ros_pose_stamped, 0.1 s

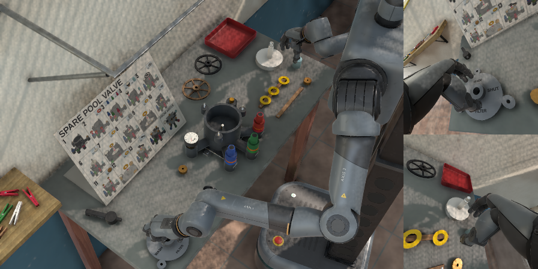R 311 -300 108, 0 1 -100, 70 -71 -1, 59, tips 17 9 123, 27 84 125, 6 84 125, -13 40 67. L 452 512 49, 0 -1 -100, -100 -9 0, 62, tips 17 -8 123, 27 -86 125, 6 -86 125, -13 -40 67. Camera 127 1063 1407, 22 -55 -80, -93 -37 0
right_pose: {position: {x: 0.3114, y: -0.2999, z: 0.1077}, orientation: {x: -0.925, y: -0.379, z: -0.001, w: 0.004}}
right_gripper: {position: 0.0585}
right_thumb: {thumb_x: 0.0168, thumb_y: 0.0093, thumb_z: 0.1233}
right_index: {index_x: 0.0270, index_y: 0.0845, index_z: 0.1249}
right_middle: {middle_x: 0.0056, middle_y: 0.0842, middle_z: 0.1247}
right_ring: {ring_x: -0.0131, ring_y: 0.0400, ring_z: 0.0666}
left_pose: {position: {x: 0.4518, y: 0.5124, z: 0.0488}, orientation: {x: 0.737, y: -0.676, z: 0.006, w: 0.003}}
left_gripper: {position: 0.0616}
left_thumb: {thumb_x: 0.0170, thumb_y: -0.0078, thumb_z: 0.1235}
left_index: {index_x: 0.0271, index_y: -0.0858, index_z: 0.1249}
left_middle: {middle_x: 0.0056, middle_y: -0.0860, middle_z: 0.1246}
left_ring: {ring_x: -0.0131, ring_y: -0.0404, ring_z: 0.0667}

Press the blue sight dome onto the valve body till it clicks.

right_pose: {position: {x: 0.2940, y: -0.3419, z: 0.0836}, orientation: {x: -0.956, y: -0.293, z: 0.003, w: -0.001}}
right_gripper: {position: 0.0582}
right_thumb: {thumb_x: 0.0167, thumb_y: 0.0088, thumb_z: 0.1232}
right_index: {index_x: 0.0269, index_y: 0.0851, index_z: 0.1249}
right_middle: {middle_x: 0.0056, middle_y: 0.0836, middle_z: 0.1248}
right_ring: {ring_x: -0.0131, ring_y: 0.0400, ring_z: 0.0668}
left_pose: {position: {x: 0.4518, y: 0.5126, z: 0.0489}, orientation: {x: 0.737, y: -0.676, z: 0.006, w: 0.003}}
left_gripper: {position: 0.0618}
left_thumb: {thumb_x: 0.0171, thumb_y: -0.0075, thumb_z: 0.1241}
left_index: {index_x: 0.0270, index_y: -0.0860, index_z: 0.1249}
left_middle: {middle_x: 0.0056, middle_y: -0.0856, middle_z: 0.1246}
left_ring: {ring_x: -0.0131, ring_y: -0.0404, ring_z: 0.0668}
